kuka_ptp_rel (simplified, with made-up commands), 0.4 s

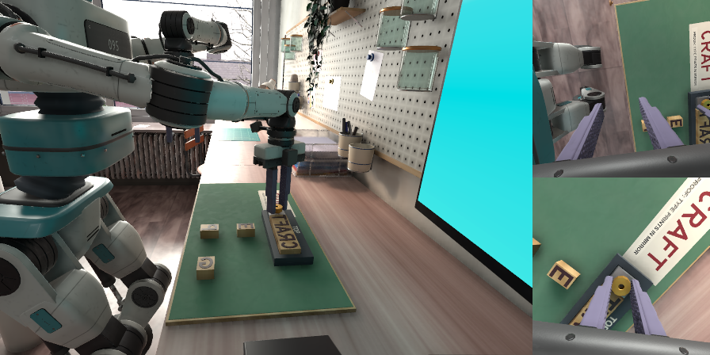R joints 77 9 -87 67 -102 86 112, 526 -27 790, 0 0 -100, 81 59 0, 29. L joints 105 21 -89 126 -75 87 19, 281 41 950, 0 0 -100, 100 9 0, 58. Torso joints 319. Base. Camera 458 -713 1104, 5 94 -32, 100 -4 4

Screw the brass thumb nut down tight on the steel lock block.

R: GRIP(39.7)
